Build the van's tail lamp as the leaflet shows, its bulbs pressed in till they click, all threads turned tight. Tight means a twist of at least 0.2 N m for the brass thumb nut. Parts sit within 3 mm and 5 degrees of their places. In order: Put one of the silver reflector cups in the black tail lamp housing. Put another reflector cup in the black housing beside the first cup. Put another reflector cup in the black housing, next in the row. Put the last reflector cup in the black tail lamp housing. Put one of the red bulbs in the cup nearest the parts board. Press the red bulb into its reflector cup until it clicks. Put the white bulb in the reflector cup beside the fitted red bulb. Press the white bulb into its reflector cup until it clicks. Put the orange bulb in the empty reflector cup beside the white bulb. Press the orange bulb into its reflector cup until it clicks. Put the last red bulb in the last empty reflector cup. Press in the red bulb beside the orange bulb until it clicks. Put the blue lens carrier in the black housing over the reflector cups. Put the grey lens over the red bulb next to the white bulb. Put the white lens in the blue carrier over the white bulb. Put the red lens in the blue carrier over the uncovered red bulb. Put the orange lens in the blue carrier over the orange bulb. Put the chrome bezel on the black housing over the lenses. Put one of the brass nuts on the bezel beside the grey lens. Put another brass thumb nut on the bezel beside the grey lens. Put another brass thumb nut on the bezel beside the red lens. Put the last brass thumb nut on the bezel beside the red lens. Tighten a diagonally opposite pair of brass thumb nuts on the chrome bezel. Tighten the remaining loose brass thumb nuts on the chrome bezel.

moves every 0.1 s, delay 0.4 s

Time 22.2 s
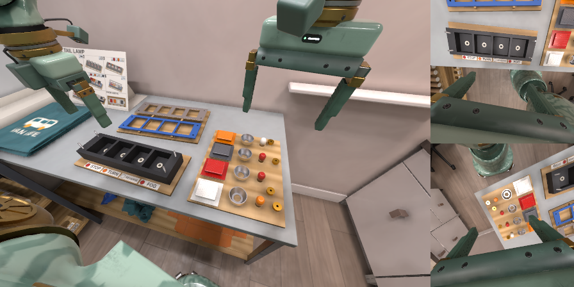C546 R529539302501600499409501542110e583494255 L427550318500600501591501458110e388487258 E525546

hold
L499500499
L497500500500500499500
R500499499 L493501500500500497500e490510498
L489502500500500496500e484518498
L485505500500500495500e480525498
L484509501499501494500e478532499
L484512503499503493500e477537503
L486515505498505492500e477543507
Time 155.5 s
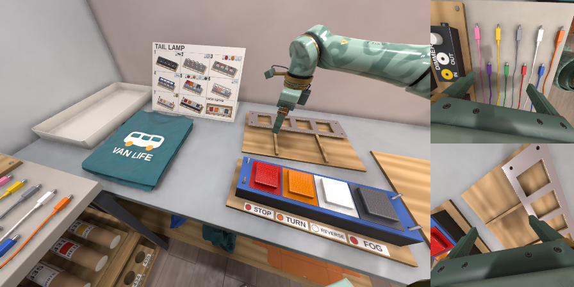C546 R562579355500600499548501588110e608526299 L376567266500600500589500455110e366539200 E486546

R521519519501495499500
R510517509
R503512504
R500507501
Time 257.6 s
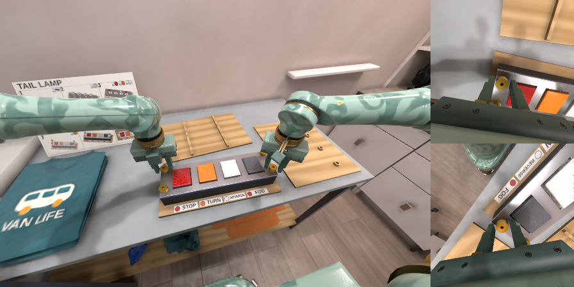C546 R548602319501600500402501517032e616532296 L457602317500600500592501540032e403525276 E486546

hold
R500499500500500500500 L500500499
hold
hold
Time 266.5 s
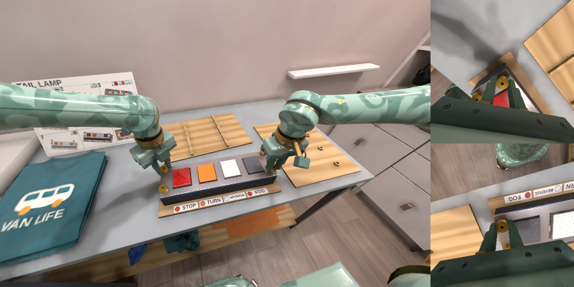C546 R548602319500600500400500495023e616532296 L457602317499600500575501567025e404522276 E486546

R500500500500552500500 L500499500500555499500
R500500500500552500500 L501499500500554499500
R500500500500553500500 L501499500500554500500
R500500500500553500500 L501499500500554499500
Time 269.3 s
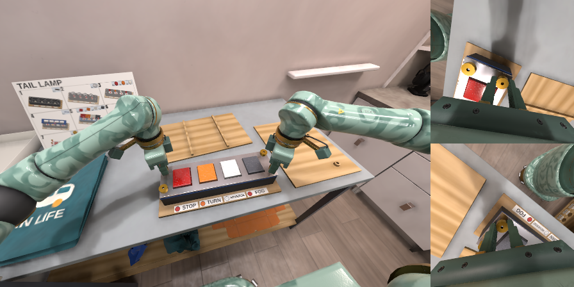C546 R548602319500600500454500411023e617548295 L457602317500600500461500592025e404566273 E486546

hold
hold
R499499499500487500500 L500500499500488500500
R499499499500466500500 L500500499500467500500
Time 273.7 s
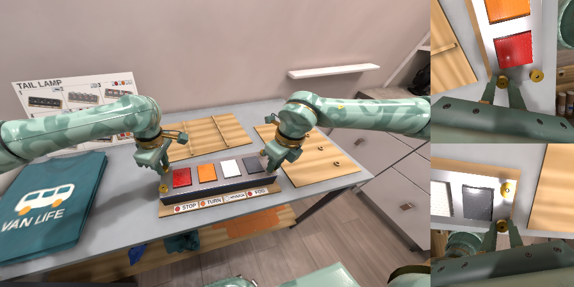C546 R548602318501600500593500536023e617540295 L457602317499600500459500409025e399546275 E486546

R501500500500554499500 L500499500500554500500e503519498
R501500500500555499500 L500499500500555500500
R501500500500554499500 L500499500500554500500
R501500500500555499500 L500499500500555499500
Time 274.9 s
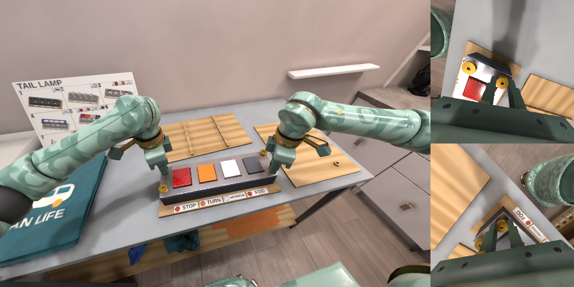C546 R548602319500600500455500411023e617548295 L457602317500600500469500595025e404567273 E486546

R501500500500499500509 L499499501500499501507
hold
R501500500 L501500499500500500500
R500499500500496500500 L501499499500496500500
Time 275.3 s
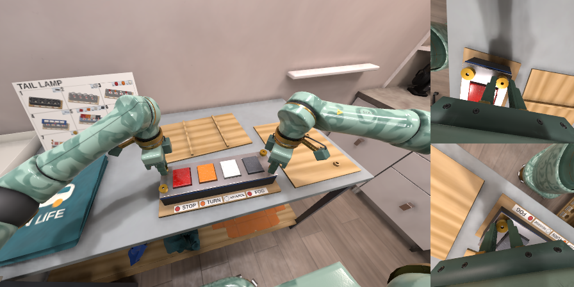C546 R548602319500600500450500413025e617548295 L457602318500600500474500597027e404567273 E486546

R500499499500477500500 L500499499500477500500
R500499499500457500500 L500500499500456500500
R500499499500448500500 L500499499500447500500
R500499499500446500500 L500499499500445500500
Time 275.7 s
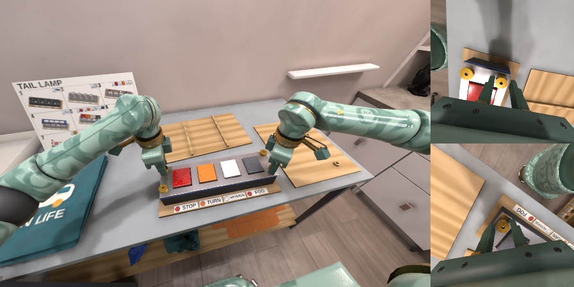C546 R548602319500600500453500412033e617548295 L457602318499600500472500596032e404567273 E486546

R500500500500445500500 L500499500500445500500e495487502
R500500500500446500500e500491501 L500499500500446500500
R500499500501446500500 L500500499500445500500
R500498499501446500500 L500499499500444500500
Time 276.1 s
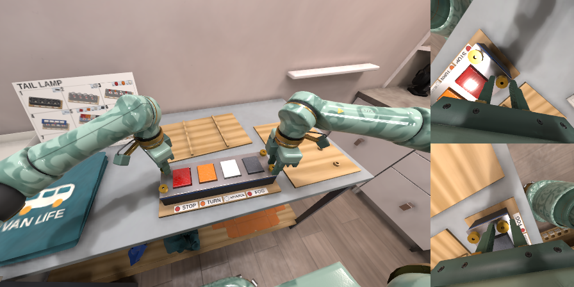C546 R548602319500600499523499403032e617546295 L457602318499600500415499552032e401560274 E486546

R500499498500446500500 L500499499500445500500
R500500500500446500500 L500499500500445500500
R500500500500445500500 L500499499500445500500
R500499499500446500500 L500499499500446500500
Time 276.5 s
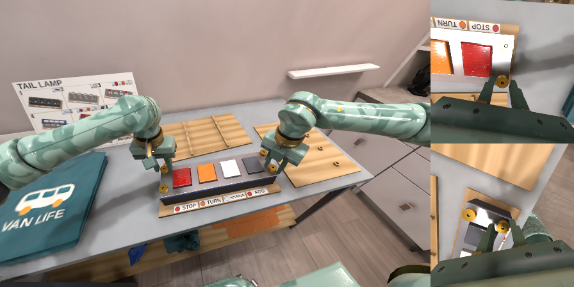C546 R548602319501600500591499459032e617543295 L457602318499600500407499462032e400553275 E486546

R500499499500446500500e499491501 L501499499500445500500
R500499500500446500500 L501500499500445500500
R500499500500445500500 L500500499500445500500
R500499499500446500500 L500499499500446500500
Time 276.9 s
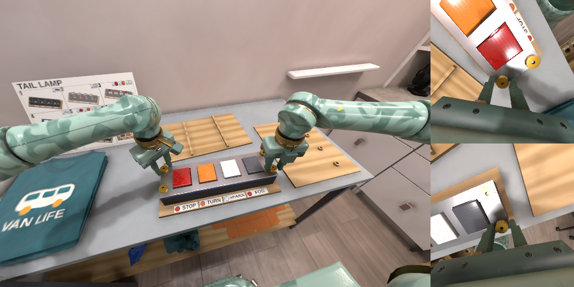C546 R548602319501600500596499529032e617541295 L456602318499600501456500410032e399546275 E486546

R500499499500446500500 L500499499500445500500
R500500500500446500500 L500499500500445500500
R500500500500446500500e499492500 L500499500500445500500e503488501
R500499499500450500500 L500499499500449500500
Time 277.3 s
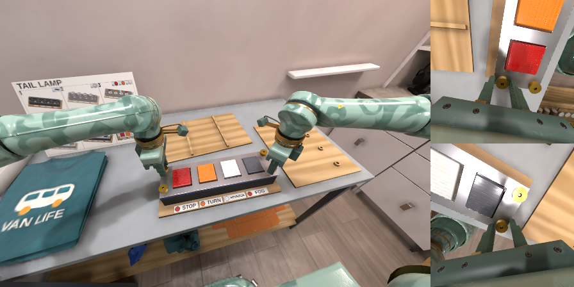C546 R548602319501600500544500590032e616538296 L457602317499600500536501407032e400539276 E486546

R499499499500468500500 L500499499500468500500
L500499499500489500500
hold
hold
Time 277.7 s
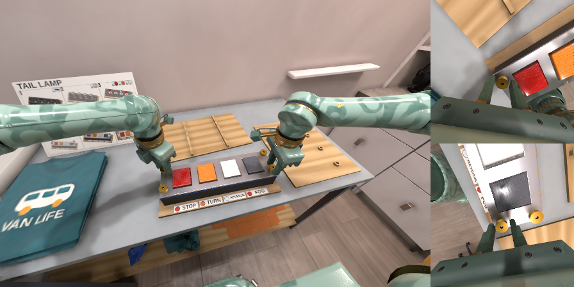C546 R548602319501600500467500594032e616535296 L457602318499600500593501462032e401533276 E486546

R500499499500500500482 L500499500500500500482
hold
hold
hold
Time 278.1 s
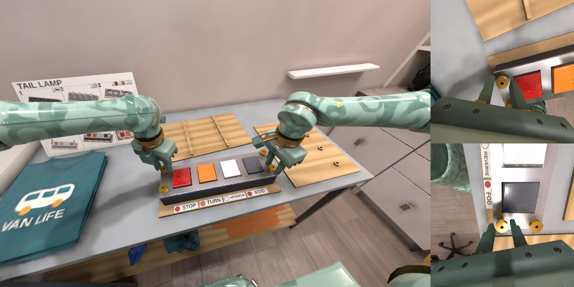C546 R548602319501600500458500591032e616535296 L457602318499600500596501472032e401532276 E486546

R500500500500504500500 L500500499500504500500
R500500500500523500500 L500500499500524500500
R500500500500543500500 L500500500500544499500
R500500500500552500500 L500500500500553499500
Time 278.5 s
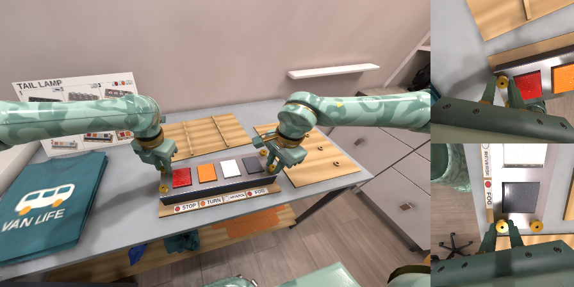C546 R548602319501600500457501590024e616535296 L457602318499600500596501472024e401532276 E486546

R501500500500554500500 L500500500500555500500
R501500500500554500500 L500500500500555500500
R501500500500554500500e501504499 L500499500500555500500
R501500500500554500500 L500499500500555500500
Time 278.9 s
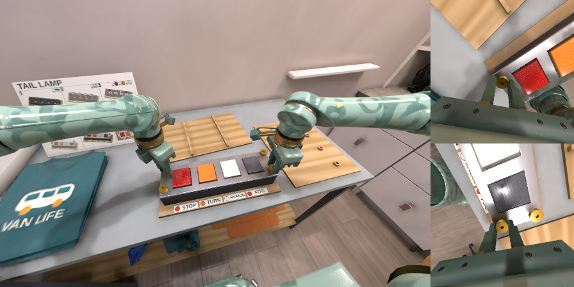C546 R548602319501600500509500600024e616537296 L457602318499600500567501426024e400537276 E486546

R501500500500554500500 L500499500500555500500
R501500500500554500500 L500499500500555500500
R501500500500555500500 L500499500500555500500
R501500500500555500500 L500499500500555500500
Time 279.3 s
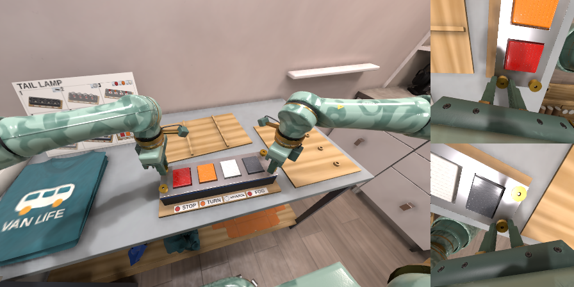C546 R548602319501600500579500561024e617539296 L457602318499600500490500400024e399544276 E486546

R501500500500554499500e501503500 L500499500500555500500
R501500500500554499500 L500499500500555500500
R501500500500554500500 L500499501500555500500
R501500500500555500500 L500499501500555500500
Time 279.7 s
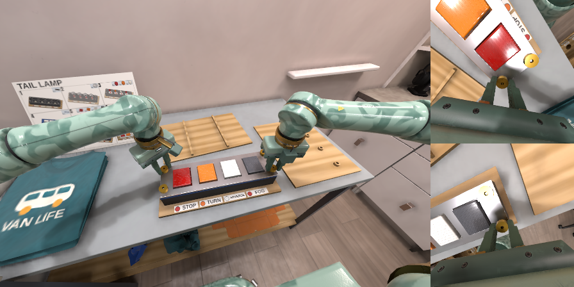C546 R548602319500600500599500484024e617542295 L457602317499600500420499440024e399550275 E486546

R501500500500554499500 L500499501501554499500e504519498
R500500500500554499500 L500499501501555499500
R500500500500554500500e499505500 L500499501500556499500
R500500500500554500500 L500499501500555500500
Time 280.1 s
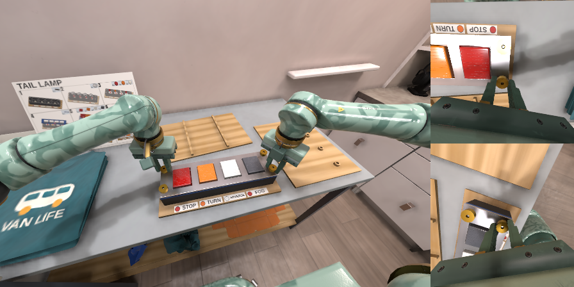C546 R548602319500600500556500417023e617544295 L457602317499600500402499519024e401556275 E486546

R501500500500551500500 L500499501501551499500
R501500500500532500500 L500499501501532499500
hold
hold
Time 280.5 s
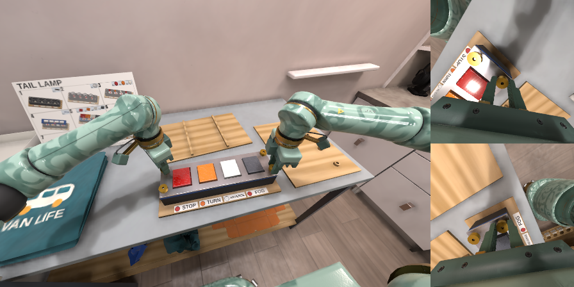C546 R548602319501600500478500403023e617547295 L457602317499600500448500585024e403564274 E486546

hold
R500500501500500500510 L499499501500500501510
R500500501500500500509 L499499501500500501508
hold
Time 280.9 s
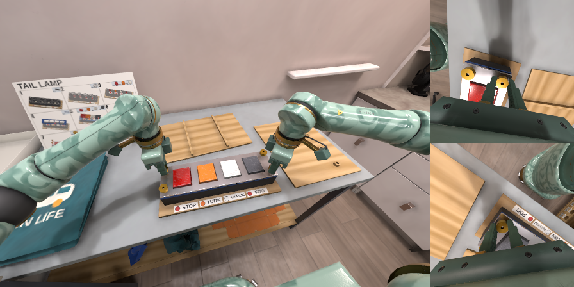C546 R548602319500600500451500413023e617548295 L457602318500600500474500597024e404567273 E486546

hold
R500499499500487500500 L501499498501488500500
R500499499500466500500 L501499499500468500500e497494501
R501499499500452500500 L500499500500454500500
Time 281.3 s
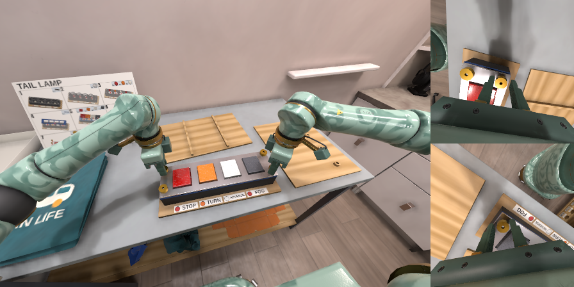C546 R548602319500600500451500413032e617548295 L456602318499600499474500597032e404566273 E486546

R500500499500448500500e501491500 L500500499500449500500
R500499499500447500500 L500499499500449500500
R500499500500446500500 L500499499500449500500
R500500500500447500500 L500500500500449500500
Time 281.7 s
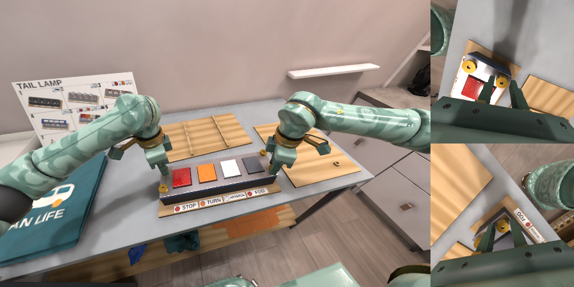C546 R548602319501600500492500400032e617547295 L457602318499600500438500579032e403563274 E486546

R500500500500447500500 L500499500500450500500
R500499499500447500500 L500499499500450500500
R500499499500447500500e500491501 L500499499500449500500e498489501
R500499499500447500500 L500499499500449500500
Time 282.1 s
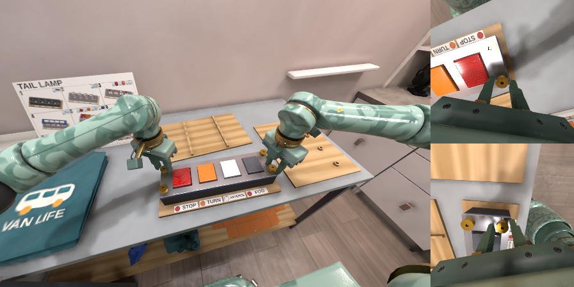C546 R548603319501600500566499425032e617544295 L457602318499600500401499513032e400556274 E486546

R500499499500446500500 L500500499500449500500
R500499499500447500500 L501500499500450500500
R500499500500447500500 L501499499500449500500
R500499500500447500500 L500499500500449500500
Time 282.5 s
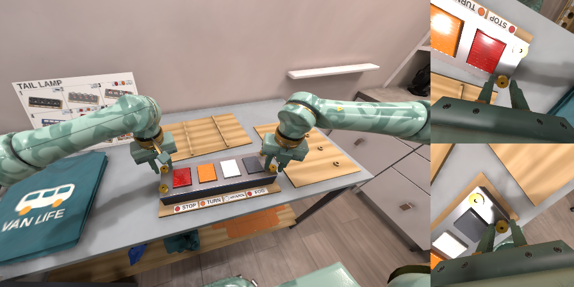C546 R548602319501600500600499496032e617541295 L457602318499600500420499440032e399550275 E486546

R500500499500446500500 L500499500500449500500
R499500499500446501500e500493500 L500499499500449500500
R500499500500447500500 L500499499500449500500
R500499500500447500500 L500499499500449500500
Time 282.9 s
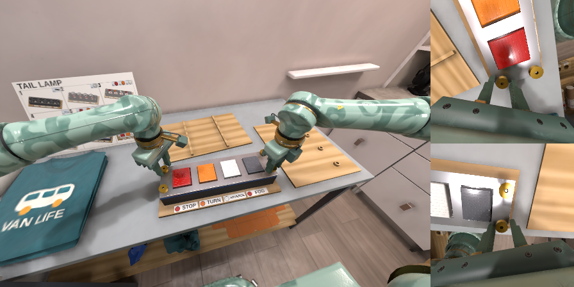C546 R548602319501600500573499569032e616539296 L457602318499600500484500401032e399544275 E486546

R500499499500447500500 L500499499500450500500
R500499499500459500500 L500499499500450500500
R500499500500480500500 L500499500500449500500
L500500500500460500500
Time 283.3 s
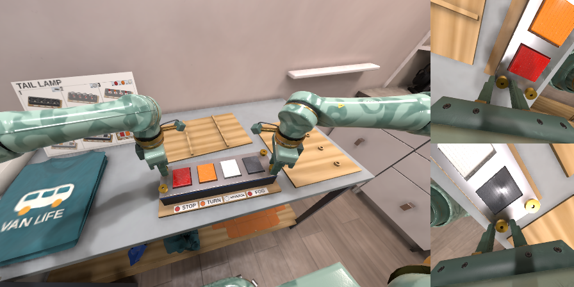C546 R548602319501600500500500600032e616536296 L457602317499600500557501418032e400537276 E486546

L500500499500481500500
hold
hold
hold
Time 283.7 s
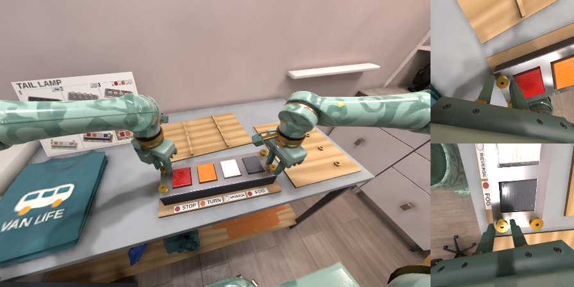C546 R548602319501600500463500593032e616535296 L457602318499600500597501474032e401531276 E486546

R500500499500500500482 L501499500500500500482
hold
hold
hold
R500500500500512500500 L500499499500512500500
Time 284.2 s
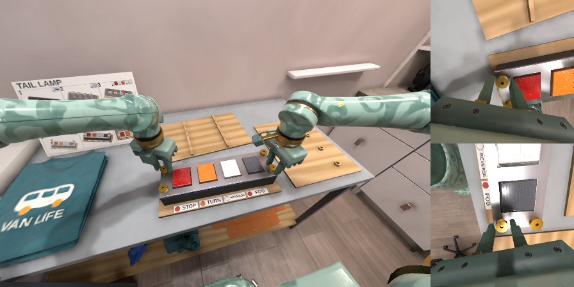C546 R548602319501600500464500593030e616535296 L457602317499600500598501478032e401530276 E486546

R500500500500533500500 L500499499500532499500
R500500500500548500500e500502500 L500499499500546499500
R500500500500553500500 L500499500500551500500
R500500500500554500500 L501499500500551500500
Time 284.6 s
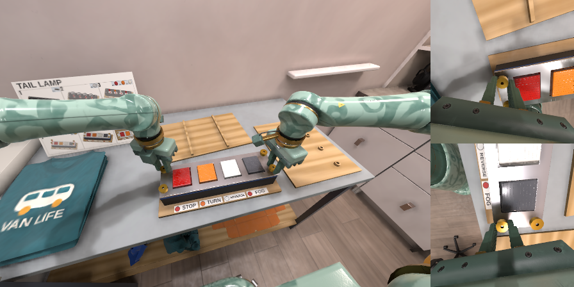C546 R548602319501600500466500594024e616535296 L457601317499600500597501477023e401531276 E486546

R500500500500554500500 L501499500500551500500
R500500500500553500500 L500499500500550500500
R500500501500554500500 L500499500500551499500
R500500501500554500500 L500499500500551499500
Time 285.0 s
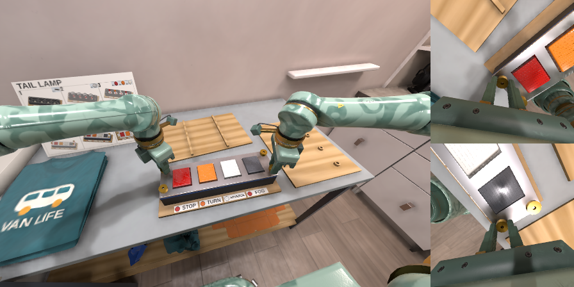C546 R548602319501600500544500590023e616537296 L457602318499600500553501415023e400537276 E486546

R501500501501553500500e501503499 L500499500500550500500
R501500501501554500500 L500499500500551500500
R501500501501554500500 L500499500500551500500
R501500501500554500500 L500499500500551500500
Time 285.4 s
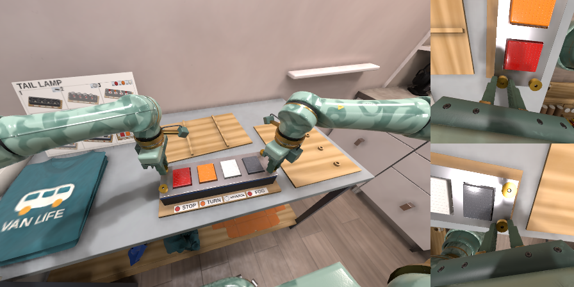C546 R548602319501600499592500540023e617541296 L457602318499600500489500401023e399544275 E486546

R501500501500553499500 L500499500500550500500e502517498
R501500501500553499500 L500499500500550500500
R502500501501553499500 L500499500500551500500
R502500501501553499500 L500499500500550499500
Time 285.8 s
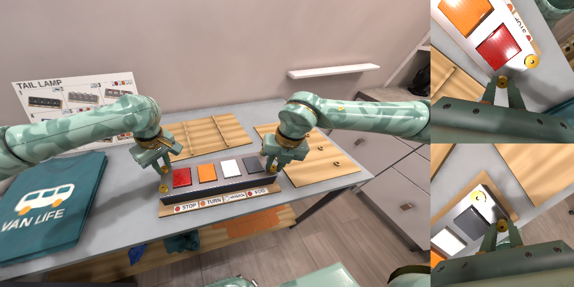C546 R548602318500600500592500461023e617543295 L457602317499600500423499437023e399550275 E486546

R502500501500554500500 L500499500500550499500
R502500501500554500500e499504500 L500499500501551500500
R502500500500554499500 L500499500501551500500
R502500500500542499500 L500499500500551500500
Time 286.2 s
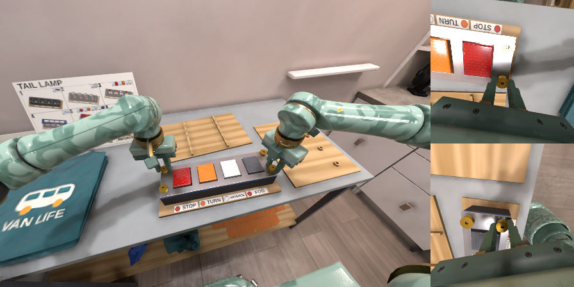C546 R548603319500600500537500407023e617546295 L457602318499600500400499507023e401557275 E486546

R502500500500520499500 L500499501500551500500e506517498
R502500500500505499500 L500499501500539499500
L500499501501519499500
hold
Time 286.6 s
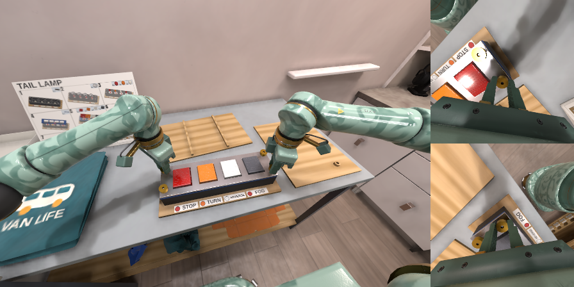C546 R548602319500600500460500408023e617548295 L457602317499600500433500574023e402563274 E486546

hold
R502500500500500499510 L499499501500499501510
R502500500500500499509 L499499500500499501509
L501499499
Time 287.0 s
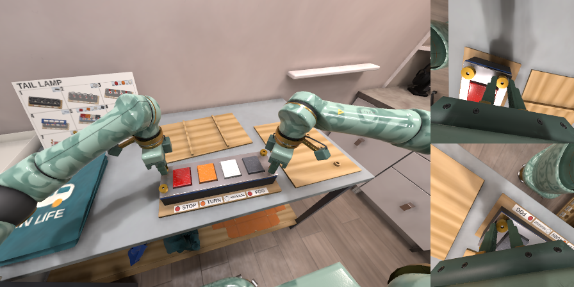C546 R548602319500600500451500413023e617548295 L457602317500600500474500596023e404567273 E486546

L501499499
R500499499500496500500 L501499499500496500500
R500499500500478500500 L500499499500478500500
R500499500500458500500 L500500499500459500500
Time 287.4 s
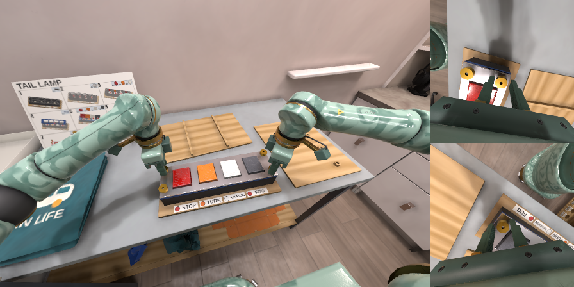C546 R548602319501600500450500413032e617548295 L456602317499600499473500596032e404566273 E486546

R500499499500450500500 L500500500500450500500
R500500499500448500500 L500499500500448500500e495487501
R500499500500448500500 L500499499500448500500
R500499500500448500500e499491501 L500499499500448500500
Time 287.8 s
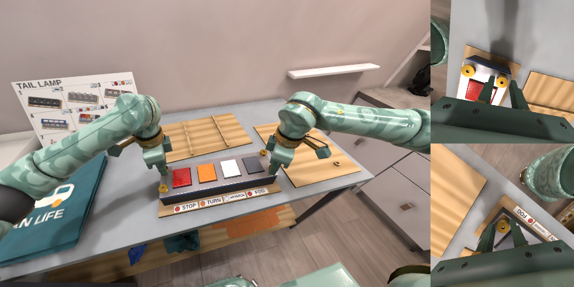C546 R548602319501600500471500404032e617547295 L457602317499600500452500588032e402563274 E486546

R500499499500448500500 L500499499500448500500
R500499499500448500500 L500499500500448500500
R500500499500448500500 L500499500500447500500
R500500500500448500500 L500499499500448500500
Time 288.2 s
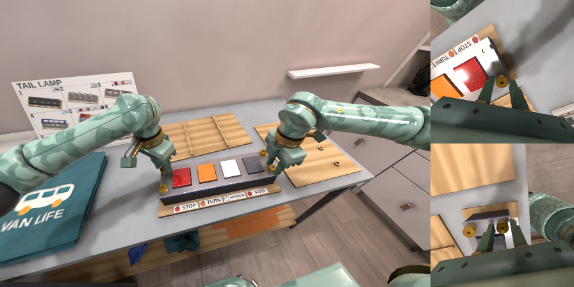C546 R549602319501600500556499417032e617544295 L457602317499600500402499519032e400557274 E486546

R500499500500447500500 L500499499500448500500e499488501
R500499499500448500500 L500499499500448500500
R500499499500448500500e500492500 L501500499500448501500
R500499499500448500500 L501499499500448501500
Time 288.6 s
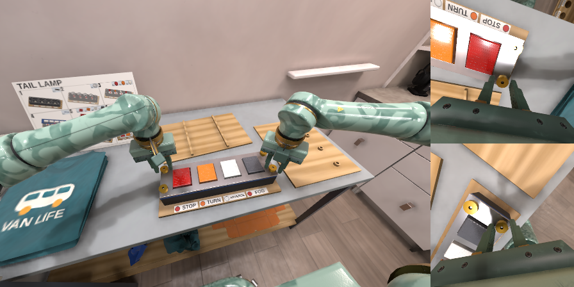C546 R549602319501600500596499471032e617542295 L457602318499600500413500451032e399549275 E486546

R500499500500448500500 L500499500500448500500
R499499500500448500500 L499499500500448500500
R500499499500448500500 L500500499500448500500
R500500499500449500500 L501500499500449500500
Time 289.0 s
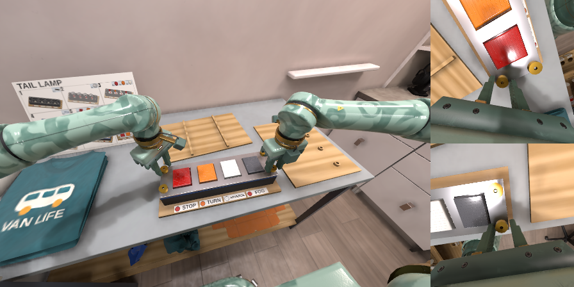C546 R549602319501600500588499548032e617539296 L457602318498600500473500404032e399543276 E486546

R500500500500448500500e498492501 L500499499500448500500
R500499500499451500500 L500499499500448500500
R500499499500470500500 L500499499500448500500
R500500499500490500500 L500499499500451500500
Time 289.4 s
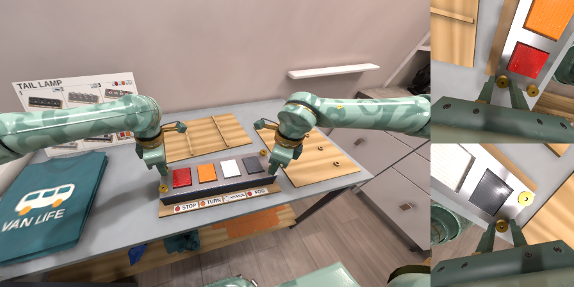C546 R549602319501600500528499596032e616537296 L457602318499600500549501413032e400537276 E486546

L500499500500470500500
R500499500 L500500500500490500500
hold
L500499499500500500500
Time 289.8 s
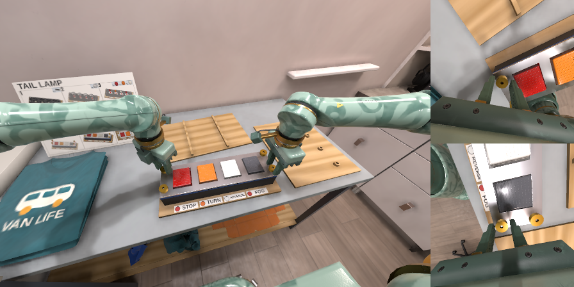C546 R548603319501600500472500596032e616535296 L457602318499600500598501481032e401530276 E486546

hold
R500500499500500500482 L500499499500500500482
hold
hold
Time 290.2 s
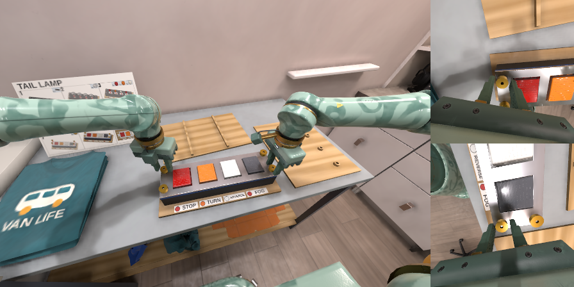C546 R548602319501600500473500596032e616535296 L457602318499600500600501490032e402529276 E486546

hold
R500500500500502500500 L500499499500504500500
R500500500500512500500 L500499499500520500500
R500500500500523500500 L500499500500537499500
R500500500500529500500 L500499500500546499500
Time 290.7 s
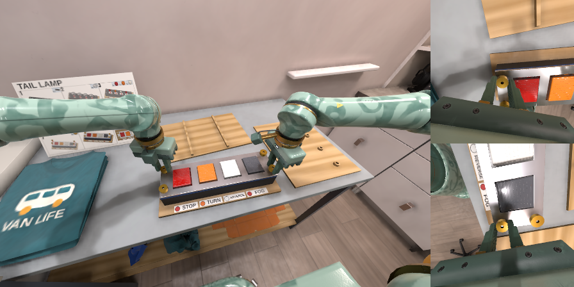C546 R548602319501600500473501596023e616535296 L457602318499600500600501490025e402529276 E486546

R500500500501528500500 L500499500500547500500
R500500500501517500500 L500499500500547500500
R500500500500506500500 L500499500500544499500
L500499500500528499500
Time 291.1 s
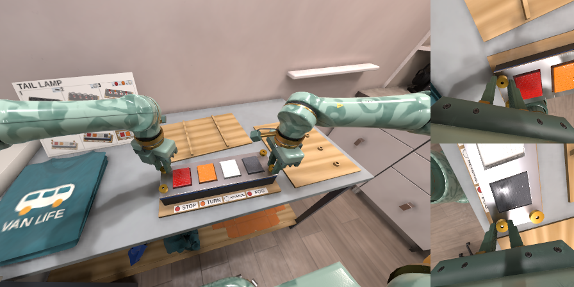C546 R548602319501600500496501600023e616537296 L456602318499600500589501454025e400533276 E486546

hold
L500499500500501500500
hold
R500500500500503500500 L500499500500504500500
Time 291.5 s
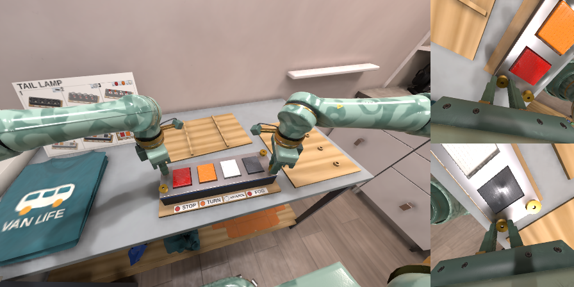C546 R548602319501600500517500599023e616537296 L456602318499600500542501409025e400539276 E486546

R500500500500522500500 L500499500500522500500
R500500500500543500500 L500499500500542500500
R500500500500552500500 L500499500500552500500
R500500500500554500500e500503500 L500499500500554500500
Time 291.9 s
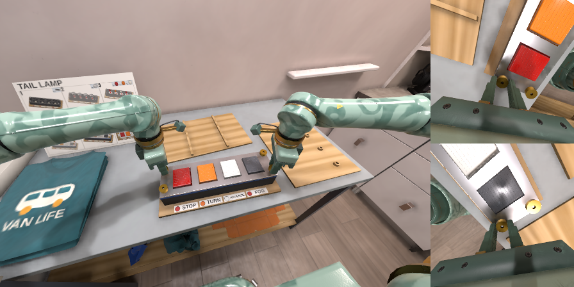C546 R548603319501600500518500598023e616537296 L456602318499600500538501408025e399539276 E486546

R500500501501555500500 L500499500500554500500
R500500501501555500500 L500499500500555500500
R501500501500555500500 L501499500500555500500e501519499
R501500501500555500500 L501499500500554500500
